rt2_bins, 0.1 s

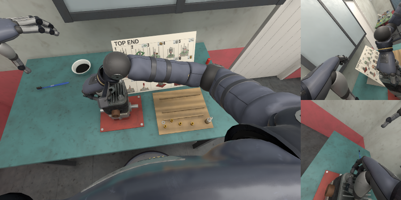R 405 100 239, 0 0 -100, 39 92 0, 5, tips 17 32 107, 18 59 108, 7 45 62, -10 43 56, -22 42 51. L 500 201 423, 21 -37 -91, -45 79 -42, 96, tips 15 23 117, 21 -116 117, 4 -117 119, -12 -118 115, -28 -114 94. Base. Head -16 63. Camera 111 -17 732, 43 -12 -89, -27 -96 0

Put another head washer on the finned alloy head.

0 128 128 128 128 128 128 255 128 127 129 128 130 129 128 128 128 128 128 128 128 128 128 128 128 128 128 128 128 0 128 128 128 128 128 128 128 128 128 128 128 128 128 128 128 128 128 128 128 128
